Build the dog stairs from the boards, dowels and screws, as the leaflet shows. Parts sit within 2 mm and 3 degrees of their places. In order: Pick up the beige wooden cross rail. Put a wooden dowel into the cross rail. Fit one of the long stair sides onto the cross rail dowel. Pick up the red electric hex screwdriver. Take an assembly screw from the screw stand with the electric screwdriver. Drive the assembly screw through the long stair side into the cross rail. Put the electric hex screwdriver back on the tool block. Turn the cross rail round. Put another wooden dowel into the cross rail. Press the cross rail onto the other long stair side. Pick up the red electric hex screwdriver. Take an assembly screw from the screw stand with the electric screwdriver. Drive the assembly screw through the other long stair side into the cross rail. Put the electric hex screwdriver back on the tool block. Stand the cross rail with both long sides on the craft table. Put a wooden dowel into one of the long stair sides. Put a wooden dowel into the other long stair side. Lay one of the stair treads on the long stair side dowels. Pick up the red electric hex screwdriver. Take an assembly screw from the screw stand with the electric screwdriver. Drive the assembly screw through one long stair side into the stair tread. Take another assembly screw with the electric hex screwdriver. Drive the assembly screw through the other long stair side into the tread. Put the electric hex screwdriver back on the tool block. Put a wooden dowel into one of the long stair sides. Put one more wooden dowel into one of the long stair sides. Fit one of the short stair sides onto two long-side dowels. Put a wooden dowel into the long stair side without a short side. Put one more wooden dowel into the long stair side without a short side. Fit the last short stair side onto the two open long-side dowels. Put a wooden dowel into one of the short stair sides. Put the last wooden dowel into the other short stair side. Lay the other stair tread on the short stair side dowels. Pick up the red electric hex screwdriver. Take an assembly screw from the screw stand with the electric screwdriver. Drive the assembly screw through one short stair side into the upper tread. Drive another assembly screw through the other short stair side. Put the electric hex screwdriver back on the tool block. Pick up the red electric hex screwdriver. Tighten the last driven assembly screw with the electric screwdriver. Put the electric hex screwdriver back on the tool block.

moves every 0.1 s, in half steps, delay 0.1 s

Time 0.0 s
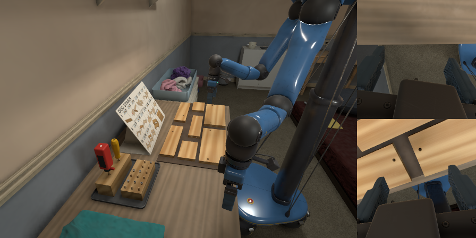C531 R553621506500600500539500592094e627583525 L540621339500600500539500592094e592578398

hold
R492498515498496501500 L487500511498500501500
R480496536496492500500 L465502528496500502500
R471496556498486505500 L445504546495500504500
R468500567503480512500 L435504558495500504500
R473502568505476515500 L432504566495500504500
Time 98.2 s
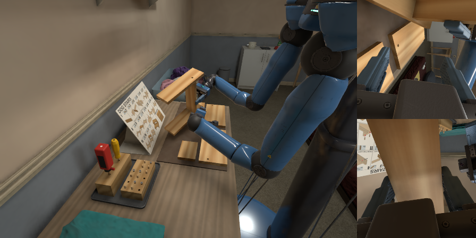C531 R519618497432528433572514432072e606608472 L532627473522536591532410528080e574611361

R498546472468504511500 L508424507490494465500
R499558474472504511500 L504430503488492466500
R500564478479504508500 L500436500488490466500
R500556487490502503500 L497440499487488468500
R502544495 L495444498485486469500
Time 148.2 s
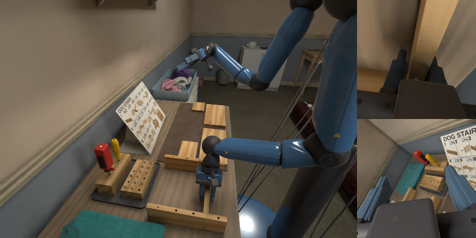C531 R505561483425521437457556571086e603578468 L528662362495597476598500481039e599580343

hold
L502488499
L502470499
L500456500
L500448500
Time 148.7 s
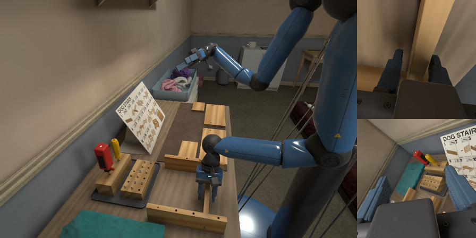C531 R505561483425521437457556571086e603578468 L528658362495597476598500481042e600579342

L500450500
L500456500
L500470500
L502486499
hold
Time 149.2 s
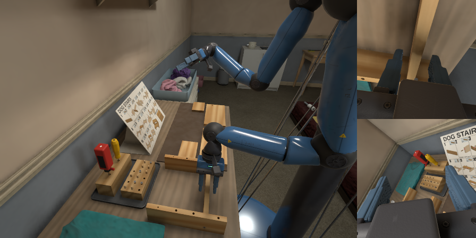C531 R505561483425521437457556571086e603578468 L528647363495597476598501481042e602579341

L500500500
hold
hold
L488488508505492502478
L477476518511484504500
L466472525514478506500
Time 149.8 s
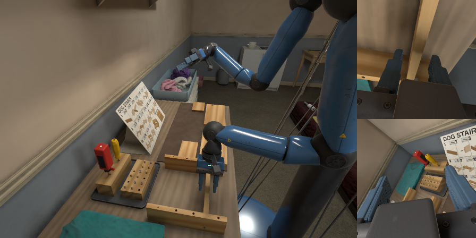C531 R505561483425521437457556571086e603578468 L526645364495597478599502485042e601579342

L457478530519474507500
L447486532520472508500
L440494533520472508500
L437500535520474510500
L434504534520476510500
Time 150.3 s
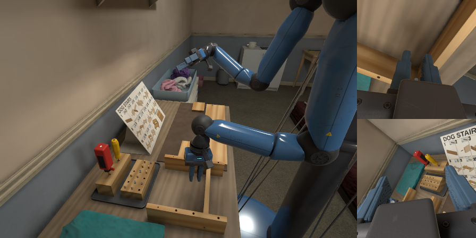C531 R505561483425521437457556571086e603578468 L515641371492599492599509508020e594581346

L433504532522476509500
L432504530522474509500
L434504529520474510500
L434502529520474510500
L436498528522474509500
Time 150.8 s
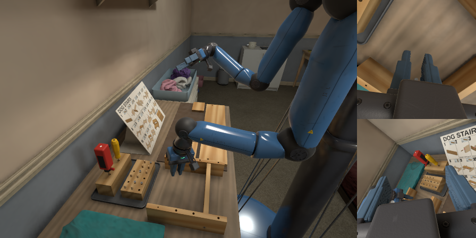C531 R505561483425521437457556571086e603578468 L496642380483598509593513534020e582581351

L435494527522476509500
L437492526523476507500
L439490525523474507500
L437486526523474507500
L440486527522476505500
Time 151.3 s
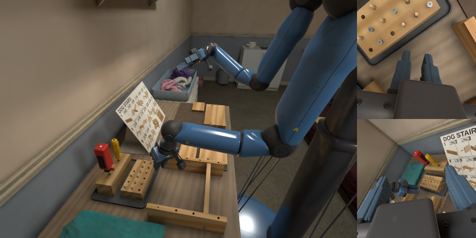C531 R505561483425521437457556571086e603578468 L476641388471592525579509560020e570580354

L442496523522478505500
L450510520518480505500
L468528511512486503500
L487540504
L500530500
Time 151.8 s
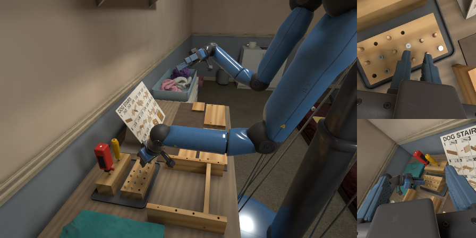C531 R504561483425521437457556571086e603578468 L464644393463587534568500574020e562579356

hold
hold
hold
L500518500
L500538500
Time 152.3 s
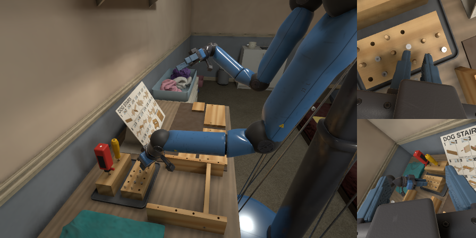C531 R505561483425521437457556571086e603578468 L464646393463586534568500574020e562579356

L500538500
L502526499
L502514499
hold
hold
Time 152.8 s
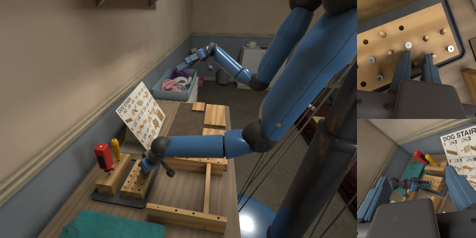C531 R504561483425521437457556571086e603578468 L464654393463587534568500574020e560578356

L500498500500498500480
hold
hold
hold
hold
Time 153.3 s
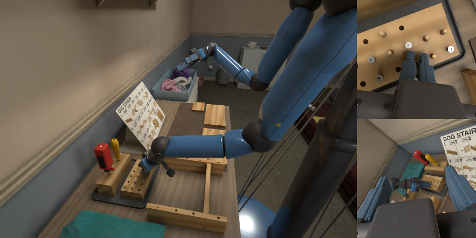C531 R505561483425521437457556571086e603578468 L464654393463587533567500574006e560578356

hold
hold
hold
L500478500
L503458501500502500500
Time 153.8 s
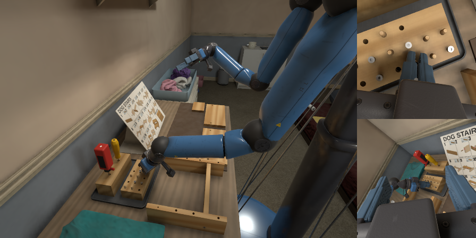C531 R505561483425521437457556571086e603578468 L464654393463587533567500574006e560578356

L513452505500506500500
L530456512500510500500
L558464523500518500500
L582472532500526500500
L594478535500530500500
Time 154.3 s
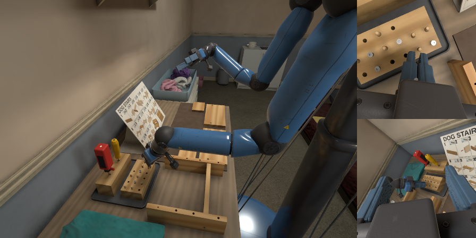C531 R504561483425521437457556571086e603578468 L473642397466587537575501567006e571581354

L597482536502532499500
L599482535502532499500
L598480533501532497500
L593480533502532499500
L585484528502530499500
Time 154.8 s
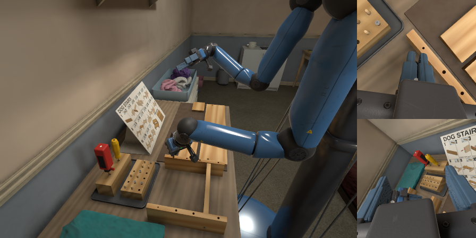C531 R505561483425521437457556571086e603578468 L499636406478587545591501542006e587581349

L558506519500520500500
L529528510500510500500
L511524504
hold
hold
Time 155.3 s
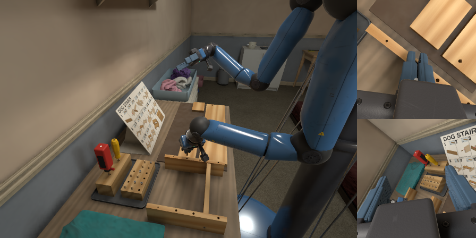C531 R505561483425521437457556571086e603578468 L510639410484586548595501530006e591581347

L500500500
L502502499
L501512497501500502500
L501520497502500504500
L501518497
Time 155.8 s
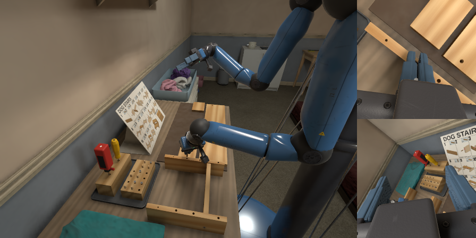C531 R505561483425521437457556571086e603578468 L510641410484586548595501530006e591581347

L500512500
L500512500
L500510500
hold
hold
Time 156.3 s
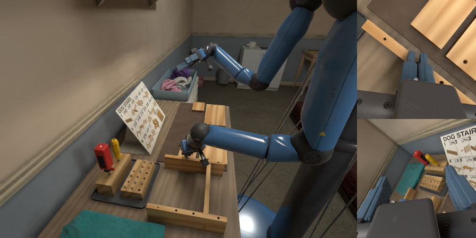C531 R505561483425521437457556571086e603578468 L510644409483586548595502530006e592581347

L500504500
hold
L500506500
L500512500
L500520500
L500526500
L500526500
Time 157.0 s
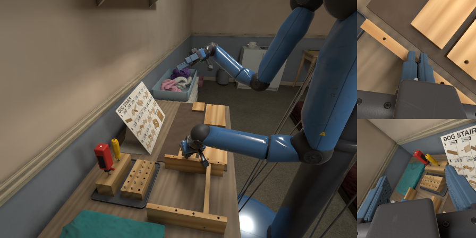C531 R505561483425521437457556571086e603578468 L510645409482585549595502530006e591581347

L500512500
L502502499496500497514
L502500499
L500498500
hold
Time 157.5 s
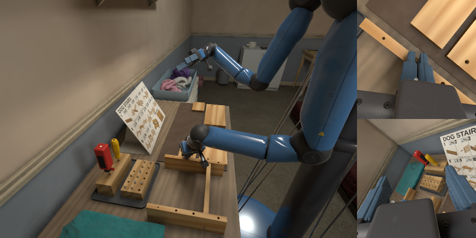C531 R504561483425521437457557571086e603578468 L510646409483586548595502530008e591581347

L502498499
hold
L500498500
L498484501
L501470502
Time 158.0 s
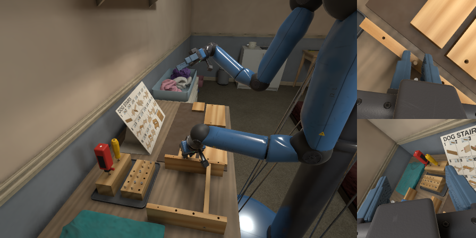C531 R505561483425521437457556571086e603578468 L510644409483586548595502530020e591581347

L510476506499500498500
L519492511500500496500
L516510510
L506524504
L500530500
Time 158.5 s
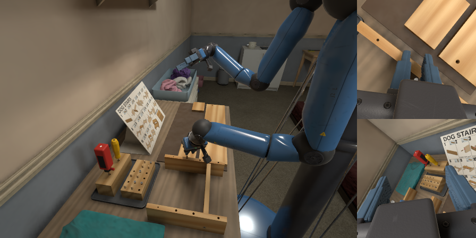C531 R505561483425521437457556571086e603578468 L513643411485586548595500530020e592581346

L499534498
L499544498
L499546498
L499526498
L499502498
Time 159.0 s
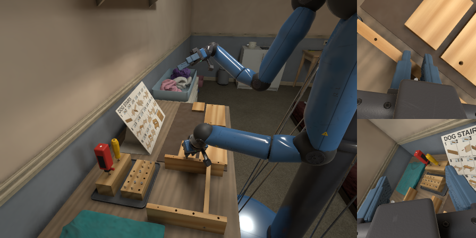C531 R506561483425521438457556571086e603578468 L513645411483586549595502531020e592581346

L500474500
L498452501
L502462499
hold
R504498500
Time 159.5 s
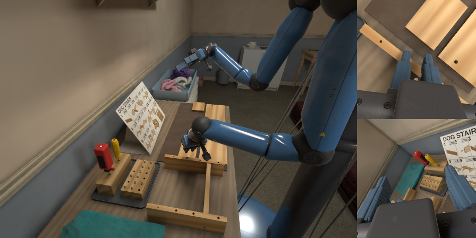C531 R504561483425521437457556571086e603578468 L513639411485586548595500530020e592581346

L500500500
L493500499
L468504498497492499500
L440506495496484497500
L421504492496478497500
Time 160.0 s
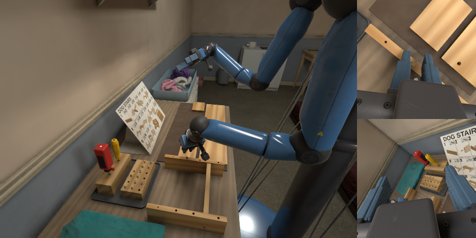C531 R505561483425521437457556571086e603578468 L508639411483587546594500534020e591581347

L410504488495474498500
L404502484495472498500
L404500480495472498500
L405496477495474498500
L407494473495474498500
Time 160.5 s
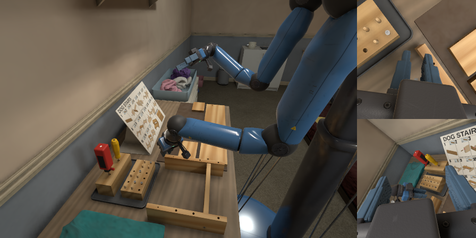C531 R505561483425521438457556571086e603578468 L483640407475589538583499556020e574581354

L418502473497476499500
L435514476497480499500
L461532483497488499500
L483540493498494501500
L497526499
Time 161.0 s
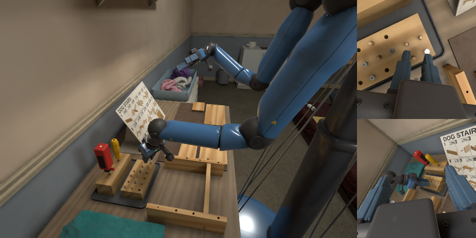C531 R505561483425521437457556571086e603578468 L465646401471591531572500570020e558577359

hold
hold
L502500499
L500504500
L500520500
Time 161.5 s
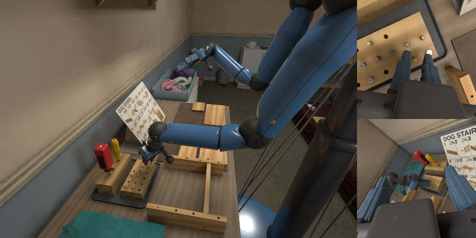C531 R505561483425521437457556571086e603578468 L466647401470591530571500570020e558577359

L500534500
L500534500
L500526500
L502514499
hold
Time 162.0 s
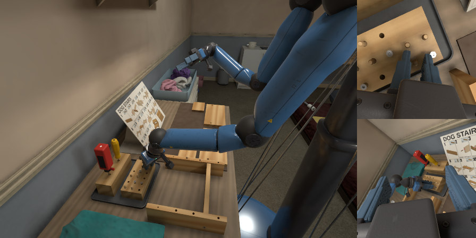C531 R505561483425521437457556571086e603578468 L466654401470591530571500570020e556577359

hold
L502500499500500500480
hold
hold
hold
hold
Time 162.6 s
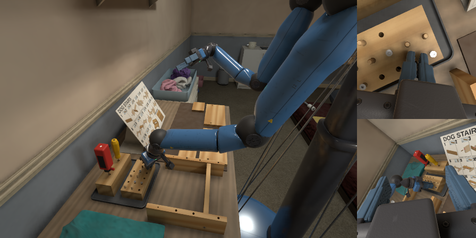C531 R505561483425521437457556571086e603578468 L466655401470591530571500570006e556577359

hold
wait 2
L500476500
L501454497
L507450483500504500500
L518458465500508500500
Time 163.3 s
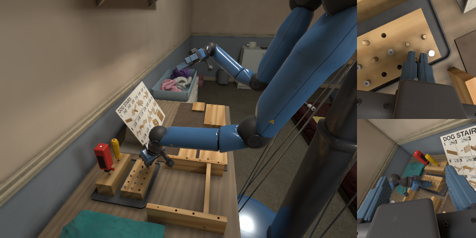C531 R505561483425521437457556571086e603578468 L466648400470591530572500570006e559578358

L532468438500510500500
L544478417501514497500
L552484409501516497500
L553488408502516499500
L553488408500514500500
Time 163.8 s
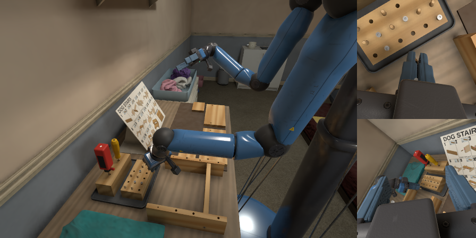C531 R505561483425521437457556571086e603578468 L475641383474591534579499562006e569580352

L553486408500514500500
L554484410500514500500
L554484410500514500500
L553484412498514501500
L550488419497512499500
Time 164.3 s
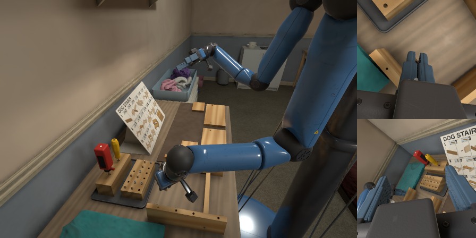C531 R505561483425521437457556571086e603578468 L490637358479590538586499551006e581581350

L535510443497508499500
L518530469500506500500
L507524488
L500508496
hold
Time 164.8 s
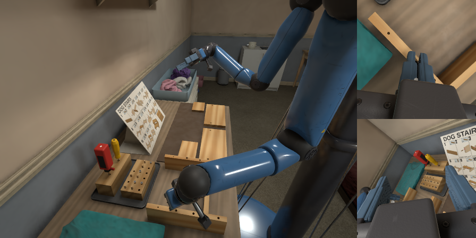C531 R505561483425521437457556571086e603578468 L498639345481590539590500544006e584581351

hold
L500510500
L497520499
L497518499
L498512501
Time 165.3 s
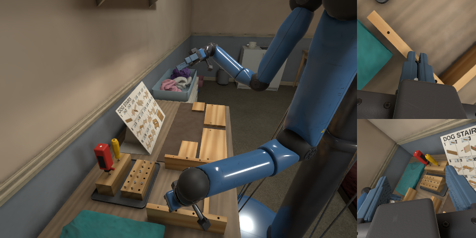C531 R505561483425521437457556571086e603578468 L498642345481590539590500544006e583581351

L500512500
L500510500499500503500
hold
L500504500
hold
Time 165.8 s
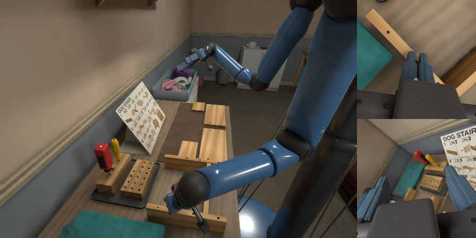C531 R505561483425521437457556571086e603578468 L498644345480590539590501544006e583581351

hold
L500512500
L500522500
L500524500
L500524500
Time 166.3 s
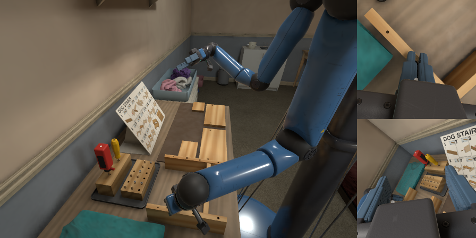C531 R505561483425521437457556571086e603578468 L498646345480590539590501544006e583581350

L500514500
L500502500498500496514
L501498502
hold
hold
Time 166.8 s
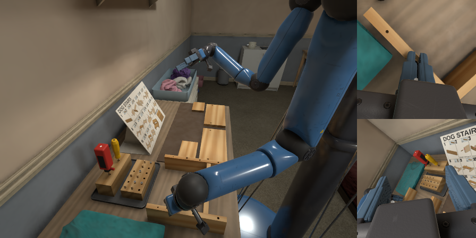C531 R504561482425521437457557571086e603578468 L498646345481590538590500544006e583582350

hold
hold
L499498498
L499482498
L500468500
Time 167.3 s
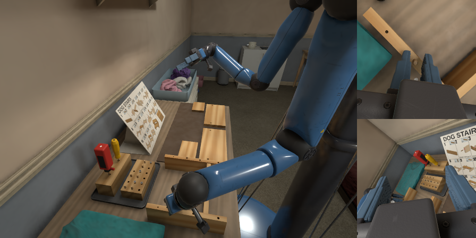C531 R505561483425521437457556571086e603578468 L498645345481590538590501544020e583581351

L510476511
L518494518
L513512514499500498500
L504524505
L500530500
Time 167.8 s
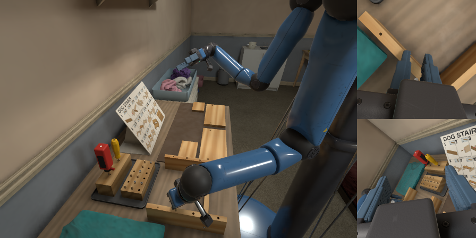C531 R505561483425521437457556571086e603578468 L500643347481591538590500544020e586581352

L500534500500500500500
L500544500
L500544500
L500524500
L500502500
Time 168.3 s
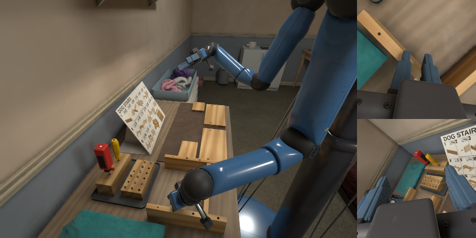C531 R506561483425521437457556570086e603578468 L500646347479590537590503544020e586581351

L500474500
L500452500
L504460500
hold
hold
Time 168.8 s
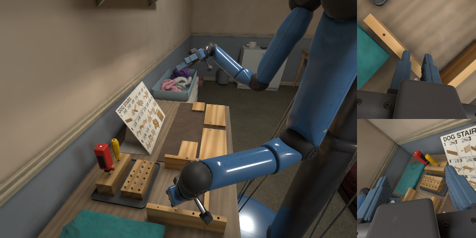C531 R504561482425521437457556571086e603578468 L500639347481591538590500544020e587581352

hold
hold
hold
L497500499
L497500499
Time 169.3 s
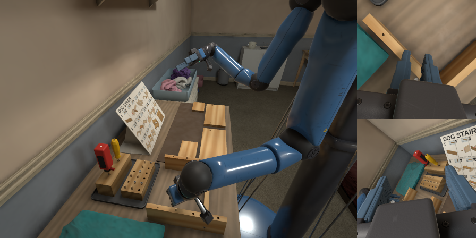C531 R504561483425521437457556571086e603578468 L500639347481591538590500544020e587581352

hold
hold
hold
hold
B498501502
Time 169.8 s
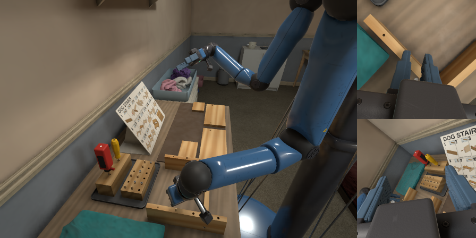C531 R505561483425521437457556571086e603578468 L500639347481591538590500544020e586581352

B489505509
B475510520
B463513529
B457515534
B456516535
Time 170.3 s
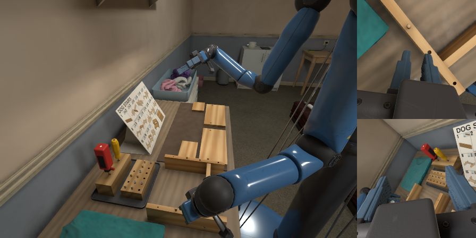C531 R509561463430521431452557567086e609578457 L515639328478591536586500551020e601581339

B461515531
B472511522
B486505512
hold
hold
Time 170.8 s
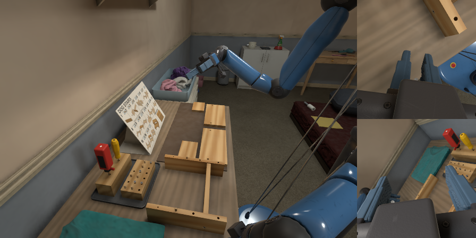C531 R517560445435521427447556564086e615578447 L532639310475590535582501557020e616581329

hold
hold
hold
hold
hold
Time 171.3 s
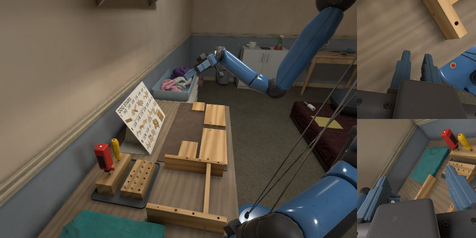C531 R516561446435521427447556563086e614578447 L531639311476591534582500557020e616581329

hold
hold
R494524512511502499508 L489500532496508497540
R496546520522504500500 L483498561496518495540
R497562526529504501500 L484502583495524494540
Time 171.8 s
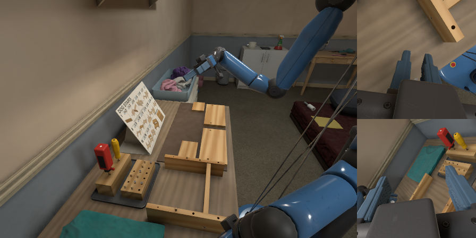C531 R515565448435525429448553567086e615578447 L529639316478592534584500553021e616581329

R498574532533502500500 L491508597494526492540
R499578536535500499500 L495510605493528490540
R502578537537500498500 L497512606491528491537
R507578537536498496500 L502510606492528493500
R510576535535496494500 L504508605492526493500
